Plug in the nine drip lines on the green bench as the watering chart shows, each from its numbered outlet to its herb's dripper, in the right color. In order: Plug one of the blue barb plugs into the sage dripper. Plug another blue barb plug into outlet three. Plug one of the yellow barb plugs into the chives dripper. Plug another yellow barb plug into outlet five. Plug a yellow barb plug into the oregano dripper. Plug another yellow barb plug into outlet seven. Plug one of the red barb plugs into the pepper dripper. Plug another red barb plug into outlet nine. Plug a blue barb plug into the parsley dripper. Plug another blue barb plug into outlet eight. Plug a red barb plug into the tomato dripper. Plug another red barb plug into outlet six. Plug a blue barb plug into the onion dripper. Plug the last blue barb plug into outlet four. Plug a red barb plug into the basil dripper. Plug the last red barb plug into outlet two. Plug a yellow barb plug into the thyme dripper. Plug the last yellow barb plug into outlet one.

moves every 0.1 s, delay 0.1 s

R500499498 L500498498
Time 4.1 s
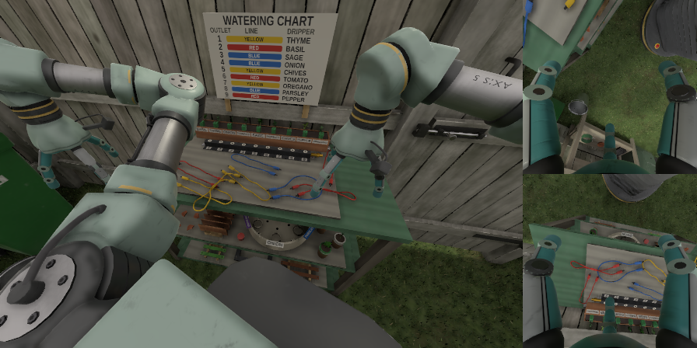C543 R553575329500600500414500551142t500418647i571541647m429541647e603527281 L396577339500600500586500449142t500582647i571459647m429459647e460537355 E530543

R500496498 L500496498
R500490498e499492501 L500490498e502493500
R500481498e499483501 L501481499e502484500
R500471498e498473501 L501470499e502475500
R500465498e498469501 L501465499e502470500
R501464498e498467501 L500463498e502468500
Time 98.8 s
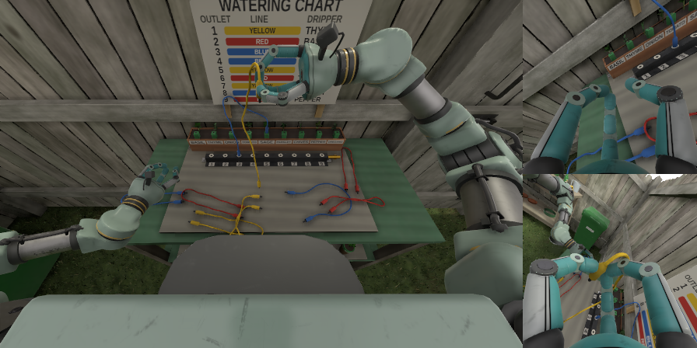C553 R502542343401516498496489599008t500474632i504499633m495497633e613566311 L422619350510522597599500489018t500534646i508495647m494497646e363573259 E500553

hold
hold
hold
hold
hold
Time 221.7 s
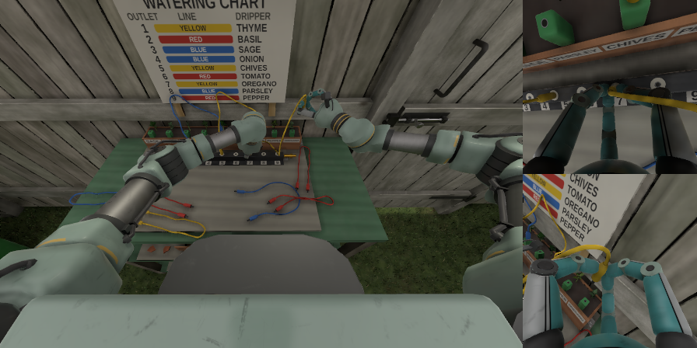C553 R545585400448503586586502552007t500475631i505499632m495499631e623560303 L490641392486590541594500533004t500518643i507497650m499497647e443585325 E500553

hold
hold
hold
Lt500502498i478511484m513510488
Lt500518499i500498498m496500499
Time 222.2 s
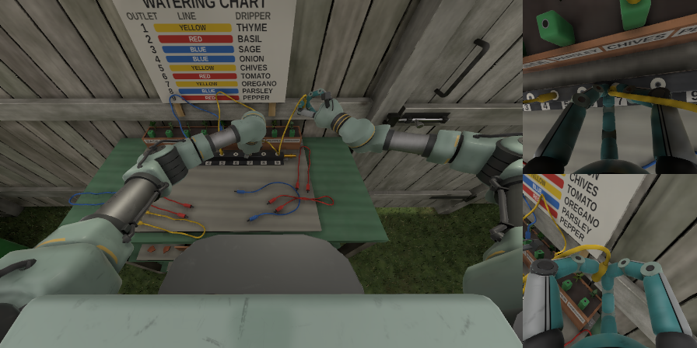C553 R545585400448503586586502552007t500475631i505499632m495499631e623560302 L490641392486590541594500533004t500518643i507498650m499497647e443585324 E500553

Lt500516497
Lt500516497i500497498m499498499
Lt500506502
Lt500499504
Lt500496505
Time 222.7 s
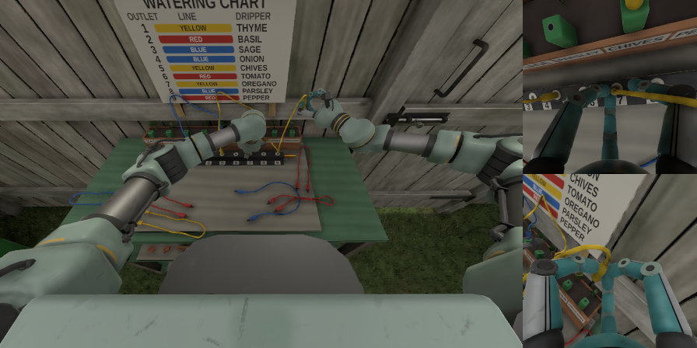C553 R545585400448503586586502552007t500475631i505499632m495499631e623560302 L490640392486590541594500533020t500538641i508496647m494497646e443584325 E500553

Lt500496503
hold
hold
hold
R498509504501505500500 L498498491
R496520508502511500500 L499496483
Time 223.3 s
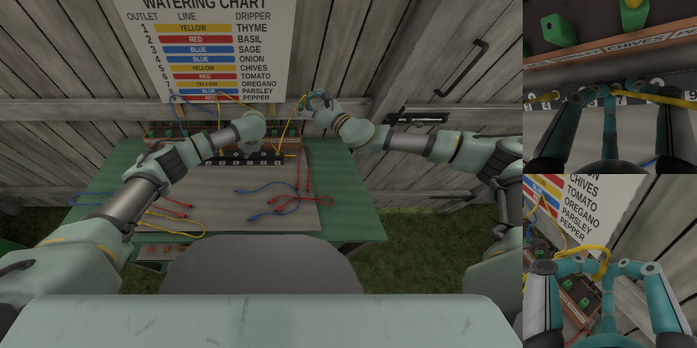C553 R545585400448503586586502552007t500475631i505499632m495499631e623560302 L490640392486590541594500533017t500534646i508496647m494497646e443585325 E500553

R494534512502520500500 L503492472
R493542513502527500500 L506487466501501500500
R493551515497534499500t500512494i478491478m522491478 L504480465507506500500
R493556517492536499500t500514493i476490475m524490475 L499474467513512500500
R494556519489531499500 L488472469520517500500
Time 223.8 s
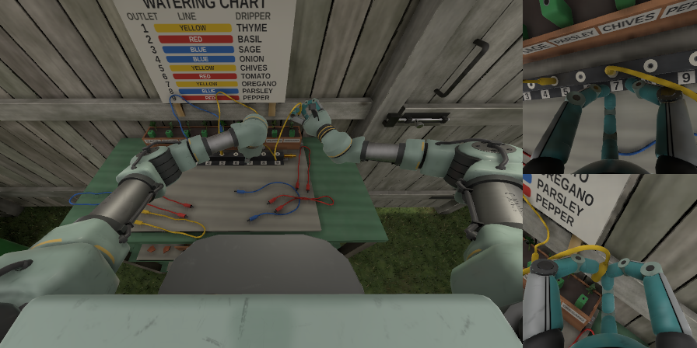C553 R544596405470502595595501530007t500475631i505499632m495499631e614570309 L492637383487589543595499532017t500534646i508496647m494497646e438585324 E500553

R495551520489523499500 L478472469524519500500
R498540518493514499500 L466473468527518500500
R500529515t500513492 L455475465529516499500
R502519511 L446476464529514498500
R502512507499501500500 L439479463528511498500
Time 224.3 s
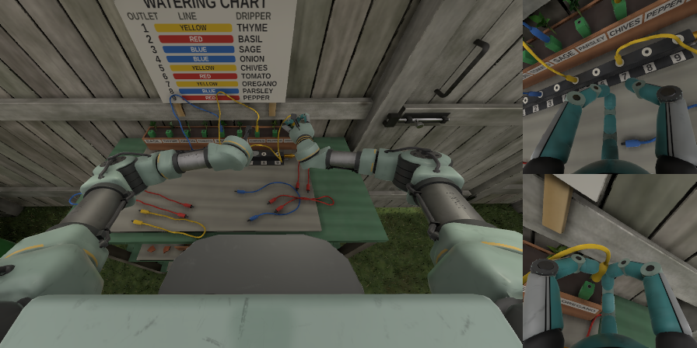C553 R544615413499513599600502500007t500476631i505499632m495500631e597582315 L484627373499572570599493509017t500534646i508496647m494497646e416588316 E500553

L435481464526509498500
L432484466524506499500
R500500500 L431486467522504500500
L430488469520503501500
L429491470519503504500
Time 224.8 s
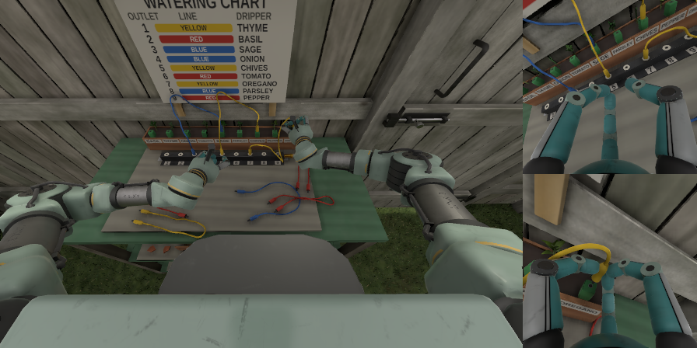C553 R545619415500513599600502500007t500476630i505499632m495500631e596583316 L460620361510544589599490494017t500534646i508496647m494497646e386587294 E500553

L431493472518503506500
R501498499 L440497475515503507500
L452499480511502506500
L470500487507502504500
L484500493
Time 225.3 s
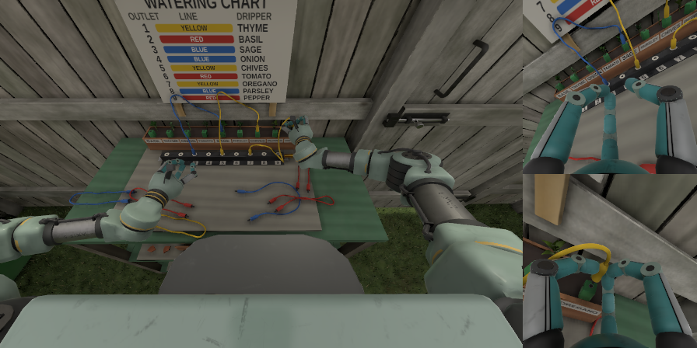C553 R545619416500513599600502500007t500476630i505499632m495500631e596583317 L435617352511525596599497489017t500534646i508496647m494497646e368577270 E500553

hold
hold
hold
hold
hold
hold
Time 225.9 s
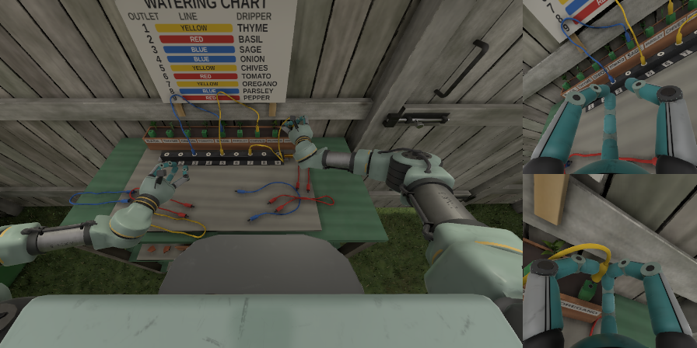C553 R545619416500513599600502500007t500476630i505499632m495500631e595583317 L430618351512522597599499488017t500534646i508496647m494497646e366575266 E500553

R502499499 L502498499
R503499499 L503498500
R504499499
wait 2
L501498499
hold
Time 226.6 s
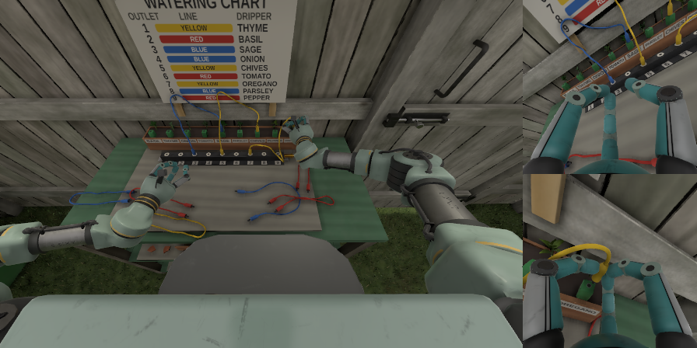C553 R546619416500514599600502500007t500476630i505499632m495500631e596583316 L431617351512522597599499488017t500534646i508496647m494497646e366575267 E500553

hold
hold
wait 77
R499502498501501502500
R498505497501501503500
R498507498
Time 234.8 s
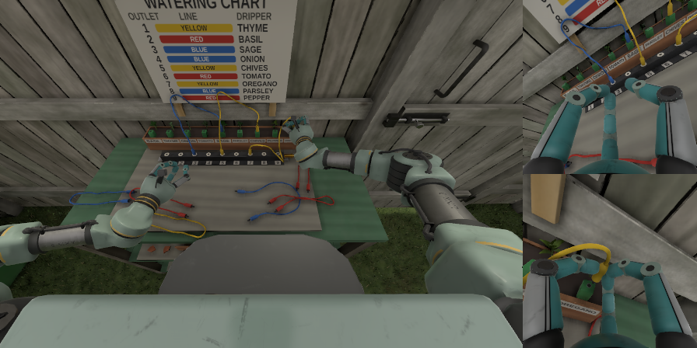C553 R545619416500513599600502499007t500476630i505499632m495500631e596583316 L431617351512522597599499488017t500534646i508496647m494497646e366575267 E500553

R500506500
R501506500501500501500
R501506499
R501505499
hold
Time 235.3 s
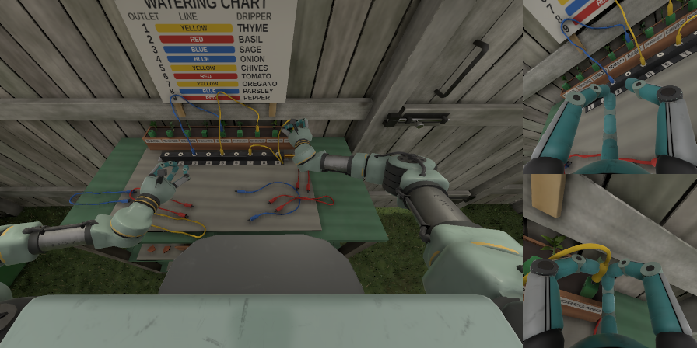C553 R545622416501512599600504499006t500476630i505499632m495500631e594586316 L431617351512522597599499488017t500534646i508496647m494497646e366575267 E500553

hold
hold
hold
R501505498
R501509498
R501512498500500500500
